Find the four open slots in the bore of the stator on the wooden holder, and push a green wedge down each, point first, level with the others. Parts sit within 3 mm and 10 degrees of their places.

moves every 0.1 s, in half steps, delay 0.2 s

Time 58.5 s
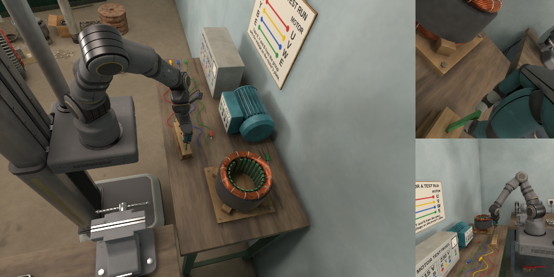C553 R500680379501600498523498403003t513528605i513550606m505537562e453580363

Rt500503498i500495498
Rt500504498i500495498m500500498
Ri500497498
Ri500499499m500500497
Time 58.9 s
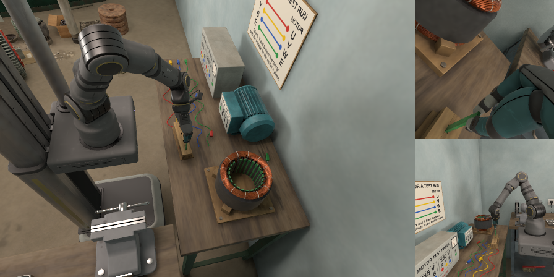C553 R500680379501600498523498403000t513528605i513546606m505537562e453580363

Ri500499499
R503498499
R503486499
R501470498
R500454500
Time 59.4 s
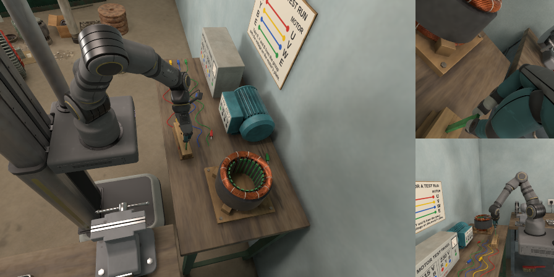C553 R500680379501600498523498403001t513527605i514545606m505537559e453580363

R500446500
R500450500
R501460498
R501476498
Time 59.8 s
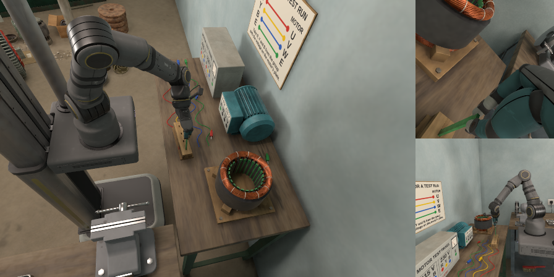C553 R500672379501600498523498403001t513527605i514545606m505537559e444575366

hold
hold
hold
R502488501500494500500t502505499i500499499m500500499
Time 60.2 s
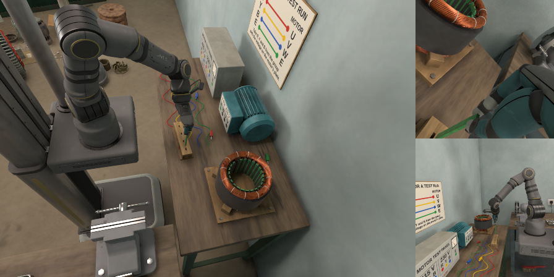C553 R500668379501600498523498403001t512527605i514545606m505537559e441574368

R502478501500486500500e469492510
R500464500499478502500e459492494
R498456499499472502500e465502453
R501444498500466500500
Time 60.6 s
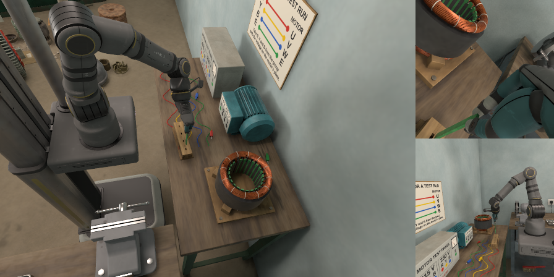C553 R500665379501600498528498404001t514527605i514545606m505537558e438573369

R501434498500460500500
R503426497501456498500
R505424498500456500500
R515428496500454500500e479538422
